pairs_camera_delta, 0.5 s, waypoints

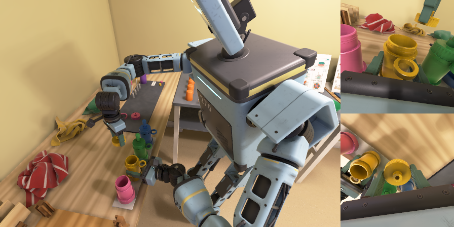R -235 117 762, 0 79 61, -69 -45 57, 59. L -165 235 749, -94 -6 35, 32 -58 75, 58. Base. Camera 718, 1 -79 -61

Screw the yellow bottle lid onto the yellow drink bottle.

R: position x=+67 y=+48 z=-55 rotation rx=-0.1 ry=-23.7 rz=-18.2 grip=-8 | L: position x=+0 y=+0 z=+0 rotation rx=+0.0 ry=-0.1 rz=-0.1 grip=-10 | base forward=+0 left=+0 turn_left=+0.0
